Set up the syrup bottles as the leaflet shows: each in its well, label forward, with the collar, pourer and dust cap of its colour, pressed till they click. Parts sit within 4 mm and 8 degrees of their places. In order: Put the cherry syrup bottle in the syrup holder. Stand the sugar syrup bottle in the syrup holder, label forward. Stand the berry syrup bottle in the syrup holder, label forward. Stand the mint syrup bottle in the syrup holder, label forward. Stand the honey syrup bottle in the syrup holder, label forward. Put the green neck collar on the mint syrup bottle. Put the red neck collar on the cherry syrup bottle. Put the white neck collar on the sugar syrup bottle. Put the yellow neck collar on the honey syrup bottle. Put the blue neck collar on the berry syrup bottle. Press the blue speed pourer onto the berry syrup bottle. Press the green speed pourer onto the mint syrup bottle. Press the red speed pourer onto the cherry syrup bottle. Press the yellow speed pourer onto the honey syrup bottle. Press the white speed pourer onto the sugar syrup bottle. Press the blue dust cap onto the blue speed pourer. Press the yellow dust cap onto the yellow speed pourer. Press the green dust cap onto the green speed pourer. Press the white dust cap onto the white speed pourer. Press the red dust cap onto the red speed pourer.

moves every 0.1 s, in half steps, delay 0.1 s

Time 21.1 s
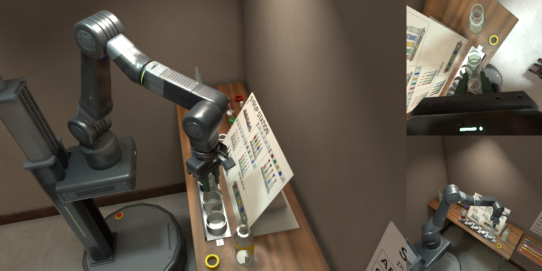C540 R486668394500600500428500430027e421572449

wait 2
R499498501
hold
R499504501
R496510501499498499500
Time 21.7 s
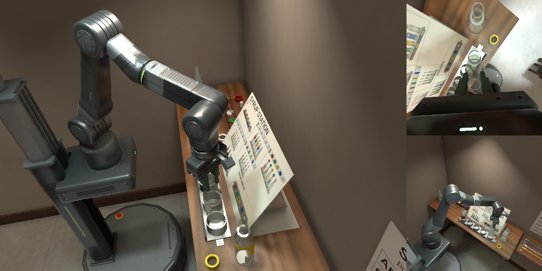C540 R486669394500600500428500430027e421572449

R496518501
R497522500500500500500
R499530501
R499534501
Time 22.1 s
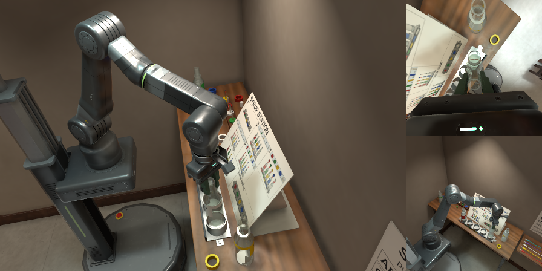C540 R486676394500600500429500430027e423573448

R497534503
R497530503
R497522503
R497514503
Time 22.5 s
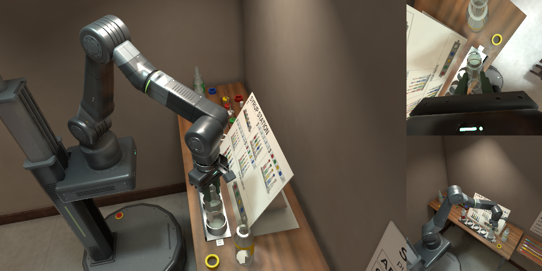C540 R486682394500600500429500430027e426575447

R497506503
hold
hold
R499500501500500500519
hold
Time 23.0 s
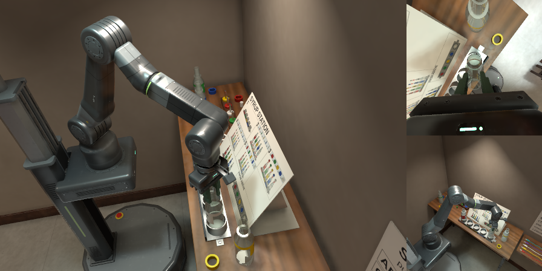C540 R486682394500600500429500430027e426575447

hold
hold
hold
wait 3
R499468501
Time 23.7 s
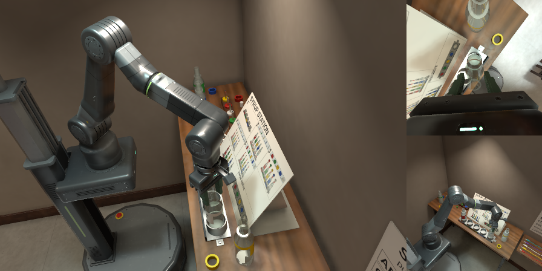C540 R486683394500600500429500430046e426575447

R497438506500500500504
R493428537500504500500
R491440570500508500500
R490460596500512500500
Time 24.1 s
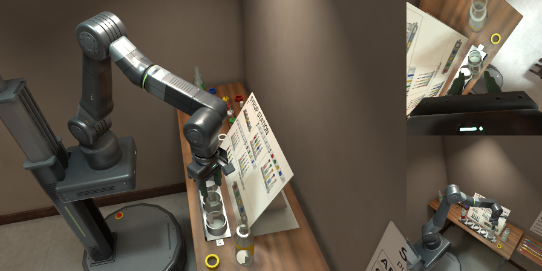C540 R485671399500600500427500431050e420570453

R490480607500514500500
R490492610500516500500
R490496610500516500500
R488498611501518499500
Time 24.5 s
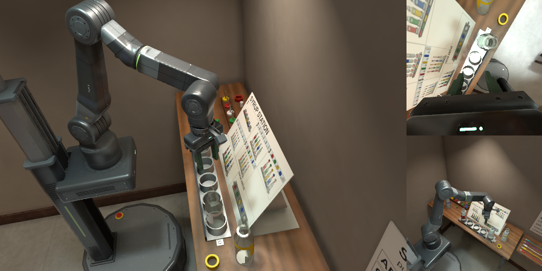C540 R483667424500600499419499441050e412564464

R488498611501520499500
R488498611501520501500
R491498611501520501500
R491498611501522499500
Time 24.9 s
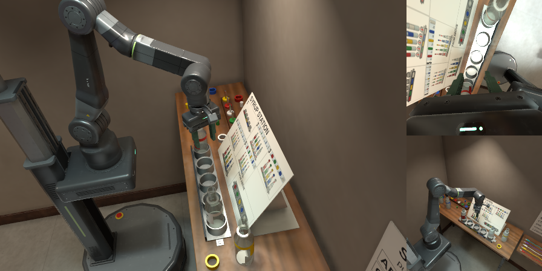C540 R481667448500600499412499453050e405562473

R488498611501522499500
R488496611503522500500
R490498610503522500500
R490498610500522500500
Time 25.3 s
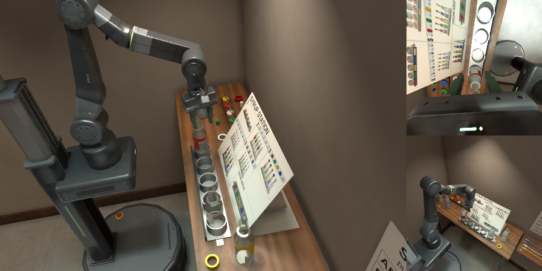C540 R479667472500600500405500469050e400560480

R490498610500522500500
R491498611503522500500
R491498611503522500500
R491498611503520500500
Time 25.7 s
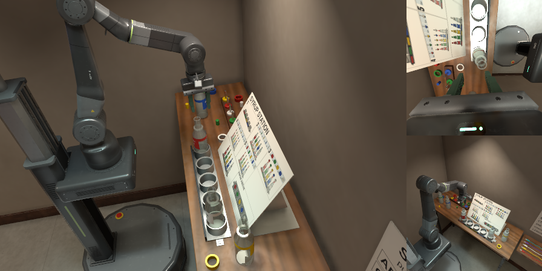C540 R477667496500600499401500485050e399560486

R490498610500520500500
R490498610500520500500
R491498611503518500500
R493500610503516500500
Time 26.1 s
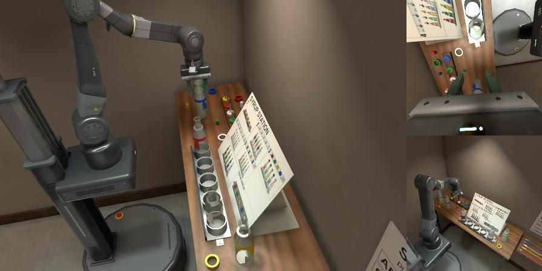C540 R475667519500600499400500499050e400561493

R491500609503516500500
R491502609501514501500
R491506606500512500500
R494514587501510499500
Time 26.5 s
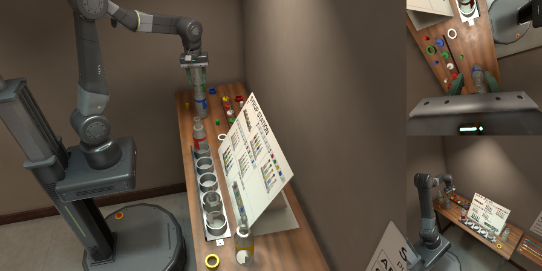C540 R474667540500600499400500509050e403564503

R495518562
R496512531503502500500
hold
hold
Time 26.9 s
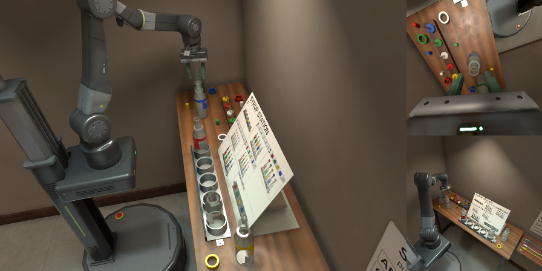C540 R473670552500600500401500513050e405566508

hold
hold
hold
R499500496
R500500494
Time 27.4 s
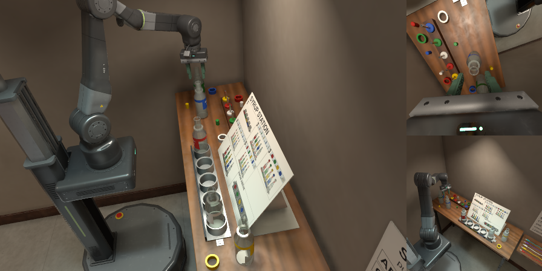C540 R473670551500600500401500513050e405566507

hold
R499498496
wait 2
R499518499
R497536497
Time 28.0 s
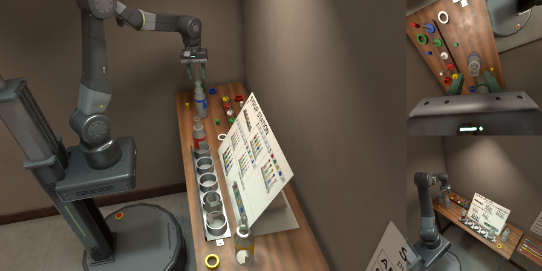C540 R473670551500600500401500513050e405566508

R497548497
R500550497
R500542497
R499530499
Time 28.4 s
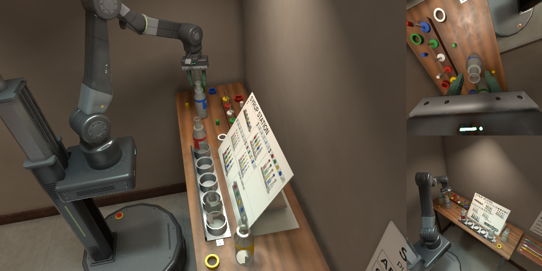C540 R473681551500600500401500513050e409569511

R499514499
R497504497
hold
R497498497500500500460
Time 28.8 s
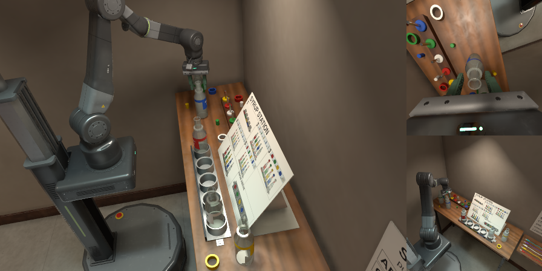C540 R473684551500600500401500513050e410569512

R499498499500500500460
R499498499500500500460
R499500499500500500460
R499500499500500500473
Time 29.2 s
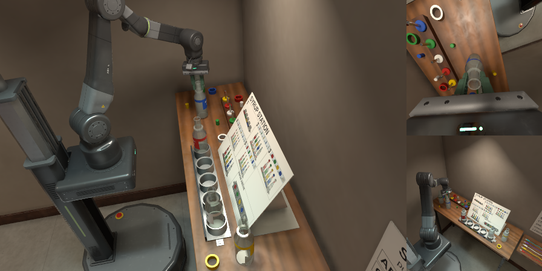C540 R473684551500600500401500513027e410569512

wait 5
R499468499500494500500
R499434499500488500500
R497406497501478499500
R499392496501468499500
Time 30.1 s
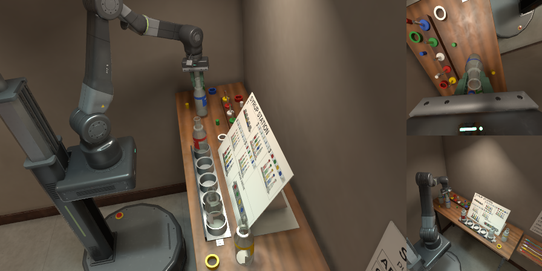C540 R473675551500600500400500506027e406566508

R500386492500460500500
R503388486500456500500
R507396469500452500500
R512406448500448500500
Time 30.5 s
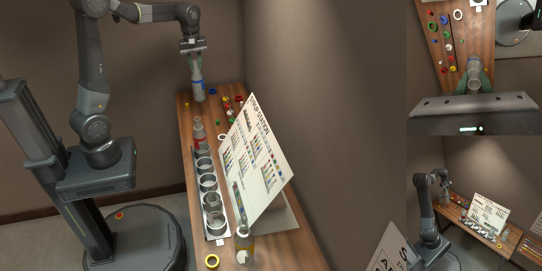C540 R474652549500600500403500476027e399563501

R519428423500446500500
R522452406501442499500
R524476396500440500500
R526490392499438499500
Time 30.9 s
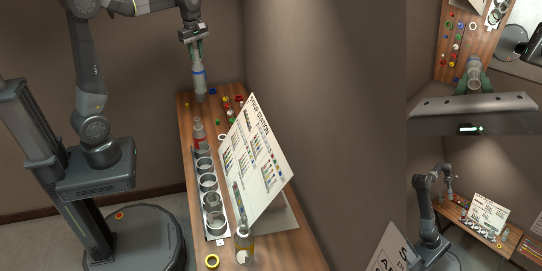C540 R478639532500600501421500439027e396560492

R527498391499436499500
R527502391499434499500
R526504392499432499500
R526504392499430499500
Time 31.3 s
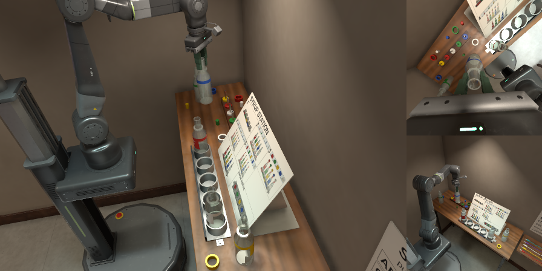C540 R484639509500600500458500409027e396559486

R527502391500430500500
R528502392499430501500
R526502392499430499500
R523504392499432499500
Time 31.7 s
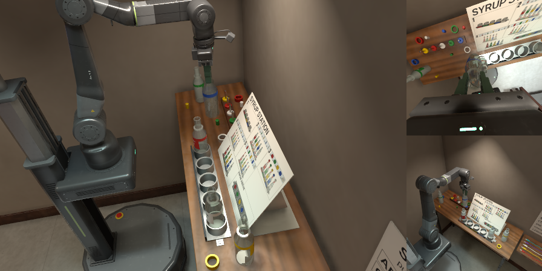C540 R491640483500600501515501401027e400560482

R519502390499432499500
R514502389499432499500
R504502390499434499500
R496502389497436500500
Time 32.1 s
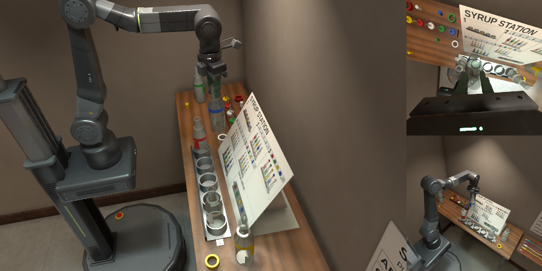C540 R494640462500600501556501417027e405561476

R486502390497438500500
R477504393499442499500
R470508394499444499500
R465516397499446499500
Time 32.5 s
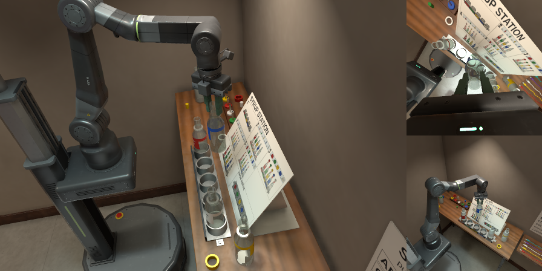C540 R491641439500600501586500449027e406562470

R464536408499450501500
R468556421499454501500
R478580441499458499500
R485592463499464499500
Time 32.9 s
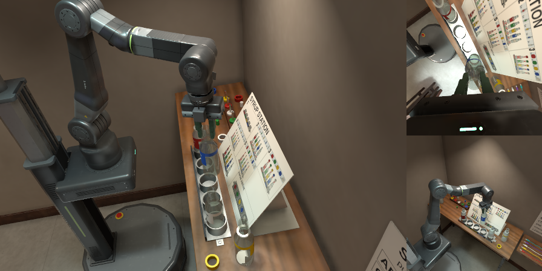C540 R484654419500600501599500487027e409563463

R491586481499474501500
R495568494499484501500
R497536500500492500500
R497510503
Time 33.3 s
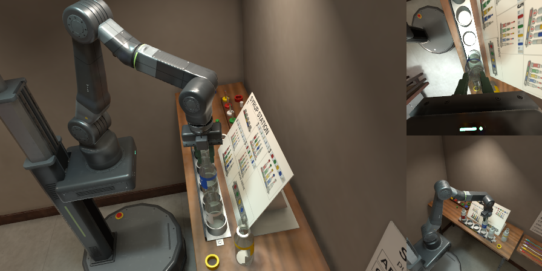C540 R483668416500600500600500501027e414566460

hold
hold
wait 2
R497496506
hold
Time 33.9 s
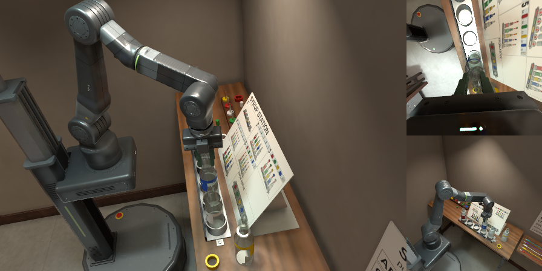C540 R483668416500600500600500501027e414566460

hold
hold
R497504503
R497512503500502500500
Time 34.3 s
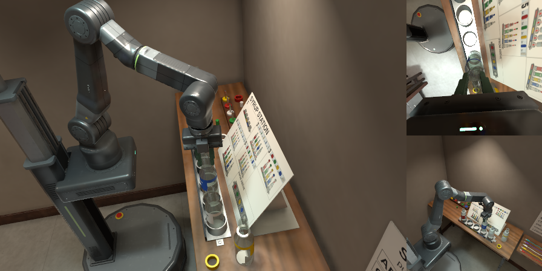C540 R482669416500600500600500501027e414566461

R499518501
R499524501
R497530503
R497534503
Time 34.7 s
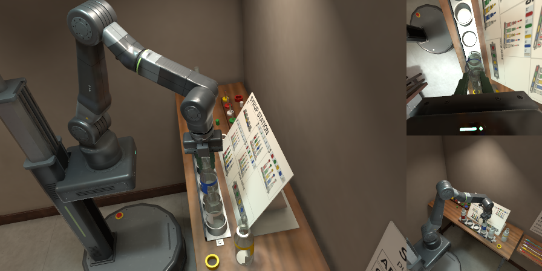C540 R482675417500600500600500500027e416567460

R499534501
R499530501
R497522503
R497514503
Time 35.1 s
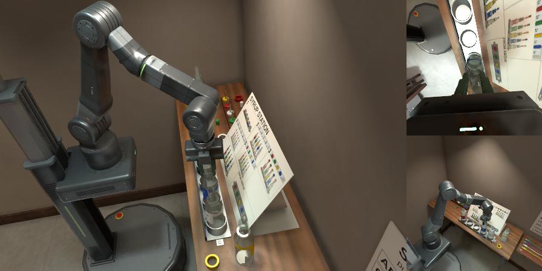C540 R482682417499600500600501500027e420569458

R499506501
hold
hold
R499500501499500499519
hold
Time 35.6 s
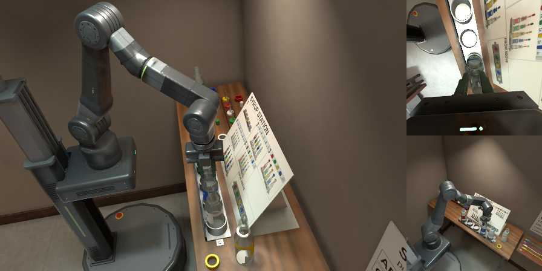C540 R483682416500600500600500500027e420569458

R497500503
hold
hold
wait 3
R499468501
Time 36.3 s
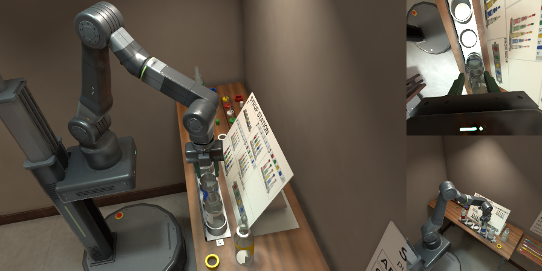C540 R482682417500600500600500500046e420569458

R498438507500500500505
R494428535500498500500
R491442570500496500500
R490462596500494500500
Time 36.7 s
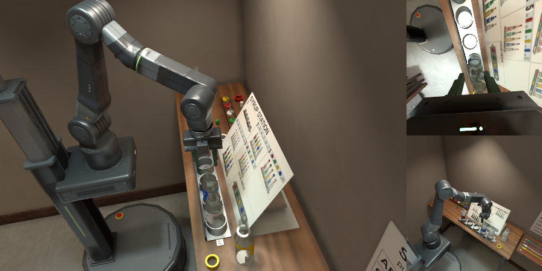C540 R482669426500600500600500502051e412565464

R491480606500494500500
R493492610501494501500
R491496611503494500500
R491498611501494499500
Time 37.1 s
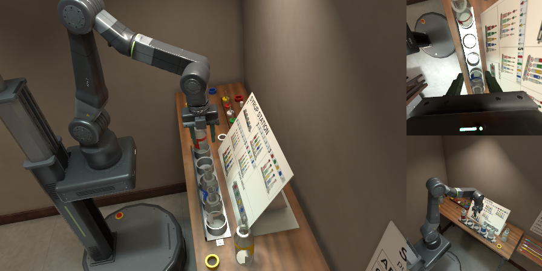C540 R480667450500600500600500506051e405561473

R490498613500492500500
R490498613501492501500
R490500610503492500500
R490500610501490499500
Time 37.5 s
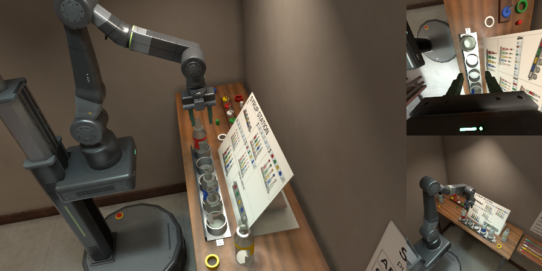C540 R479667470500600500599500511051e400560479

R491498611500490500500
R491498611501492501500
R493500610503492500500
R493500610503490500500
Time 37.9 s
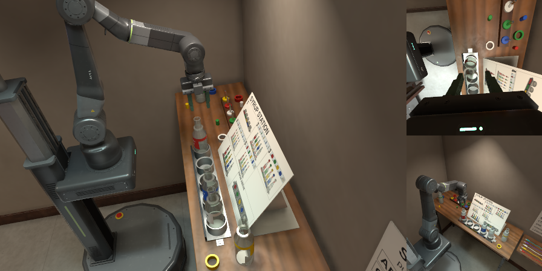C540 R477667494500600499598500518051e398560485

R493498610501490499500
R493498610500490500500
R491498611501490501500
R493500610503492500500
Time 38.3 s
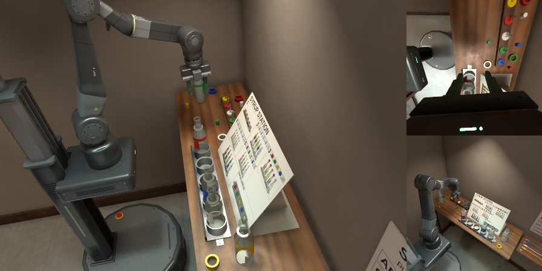C540 R475667521500600499597500526051e400561492

R493500610503492500500
R493498610501492501500
R493498610500492500500
R491500609501492499500
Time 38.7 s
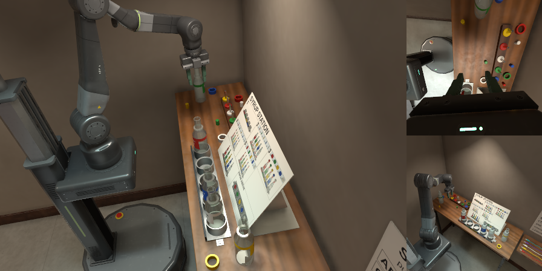C540 R474667541500600499595500531051e403564502

R491498609503492500500
R491498609503492500500
R491500609501494501500
R491502609500494500500
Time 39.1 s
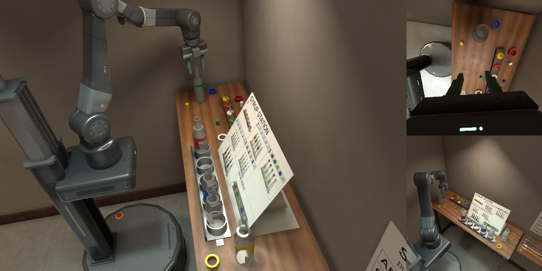C540 R472667568500600499593501537051e406569514

R493506604
R491514585503496500500
R493518561
R497512530
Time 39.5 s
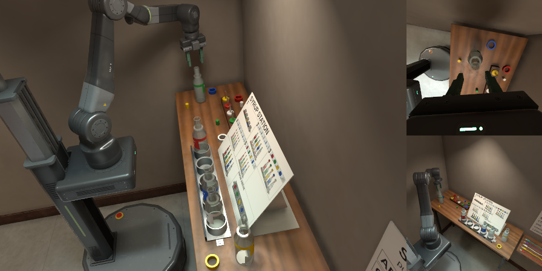C540 R471670585500600500592500539051e409575525

R498504507
hold
hold
hold
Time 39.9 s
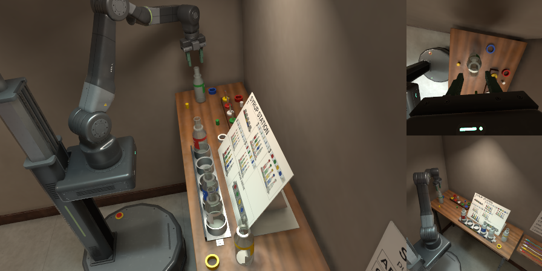C540 R471670585500600500592500539051e409576526

R499498499
R499498496
hold
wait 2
R499516496
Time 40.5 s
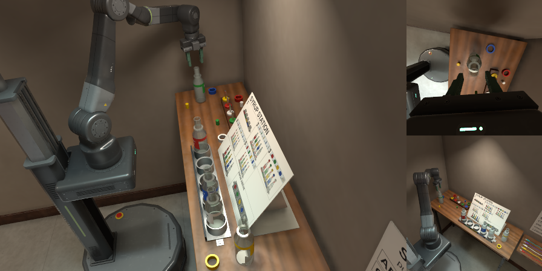C540 R471671585500600500592500539051e409575526

R499536496
R497548497
R499550499
R499542499
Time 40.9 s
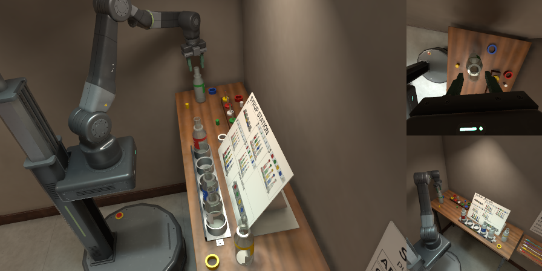C540 R471680585500600500592500539051e411578529

R497530497
R497514497
hold
hold
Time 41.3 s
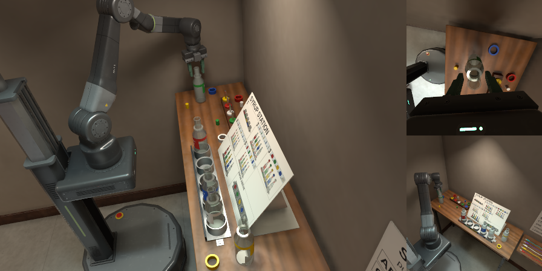C540 R471684585500600500592500539051e412579530

R499498499500500500460
R499498499500500500460
R497498497500500500460
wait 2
R499498499500500500472
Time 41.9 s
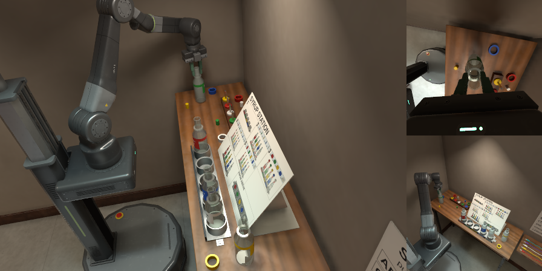C540 R471684585500600500592500539027e412579530

hold
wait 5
R502472487500506500500
R505446473500514500500
R512436442501524499500
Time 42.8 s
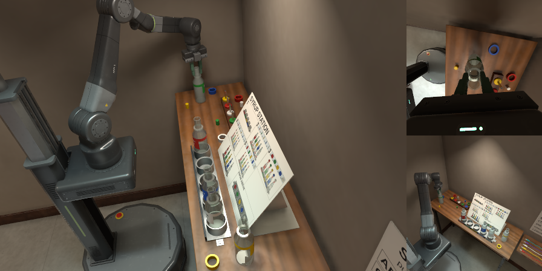C540 R471679583499600500594501534027e411577527

R518442416501534499500
R522452400500544500500
R525462398499550501500
R524468396500554500500
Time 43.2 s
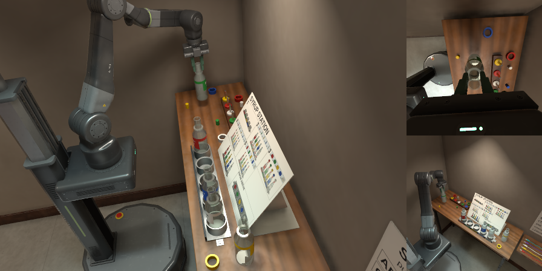C540 R475670566500600501600500509027e409570514

R523468395499558499500
R524468393499562499500
R526468395499564501500
R526470395500566500500
